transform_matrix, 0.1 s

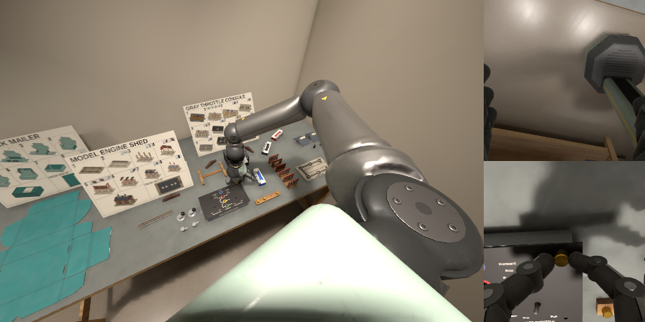R 502 -280 58, 0 -2 -100, -14 -99 2, 12, tips 0 -18 145, 23 81 144, 0 11 147, -23 85 143. L 317 484 384, 0 0 -100, 0 -100 0, 126, tips 0 76 145, 23 -74 147, 0 -74 147, -23 -74 147. Base. Head -34 49. Camera 119 -43 737, 54 -37 -75, -57 -82 0
right matrix: 0.990 -0.138 0.002 0.502 -0.138 -0.990 -0.019 -0.280 0.004 0.018 -1.000 0.058; gripper: 0.012; thumb: 0.000 -0.018 0.145; index: 0.023 0.081 0.144; middle: 0.000 0.011 0.147; ring: -0.023 0.085 0.143
left matrix: 1.000 0.000 -0.002 0.317 0.000 -1.000 -0.002 0.484 -0.002 0.002 -1.000 0.384; gripper: 0.126; thumb: 0.000 0.076 0.145; index: 0.023 -0.074 0.147; middle: 0.000 -0.074 0.147; ring: -0.023 -0.074 0.147
base: 0.000 0.000 0.000
head: -0.602 0.851

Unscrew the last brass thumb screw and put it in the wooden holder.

right matrix: 0.801 -0.599 0.005 0.502 -0.599 -0.801 -0.018 -0.280 0.015 0.011 -1.000 0.058; gripper: 0.014; thumb: 0.000 -0.019 0.145; index: 0.023 0.083 0.142; middle: 0.000 0.013 0.147; ring: -0.023 0.086 0.142
left matrix: 1.000 0.000 -0.001 0.317 0.000 -1.000 -0.001 0.484 -0.001 0.001 -1.000 0.384
